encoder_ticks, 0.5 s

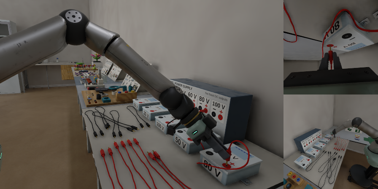R joints -13 57 -41 88 -30 14 86, 691 -283 91, 37 -67 -64, 87 49 0, 13. Torso joints 501. Base. Camera 236 -508 375, 55 80 -25, 83 -56 3
1895,2698,1576,3053,1704,2203,3022,13,501,0,0,2048

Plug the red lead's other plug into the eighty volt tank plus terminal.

1893,2711,1573,3050,1707,2199,3028,0,501,0,0,2048
